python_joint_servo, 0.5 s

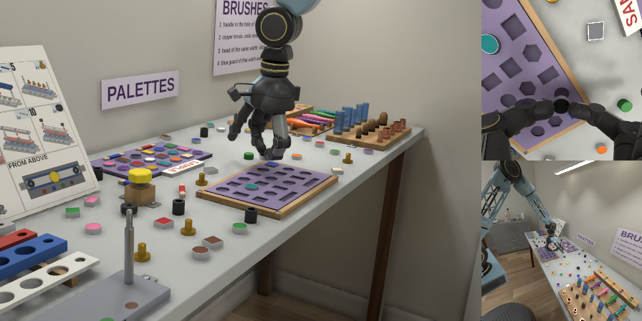R joints -17 35 -17 115 13 30 46, 655 24 47, 4 -5 -100, 59 -81 6, 18, tips 0 -22 158, 30 116 164, 0 19 160, -30 116 164. Torso joints 450. Camera 489 1177 375, 18 -94 -29, -98 -21 6
arm.servo_j([-0.305, 0.607, -0.294, 2.016, 0.229, 0.517, 0.809])
arm.gripper.move(0.018)
arm.move_thumb(0.000, -0.022, 0.158)
arm.move_index(0.030, 0.116, 0.164)
arm.move_middle(0.000, 0.019, 0.160)
arm.move_ring(-0.030, 0.116, 0.164)
torso.move(0.450)

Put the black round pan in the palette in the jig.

arm.servo_j([-0.479, 0.581, -0.342, 2.145, 0.289, 0.449, 1.044])
arm.gripper.move(0.014)
arm.move_thumb(0.000, -0.021, 0.158)
arm.move_middle(0.000, 0.017, 0.160)
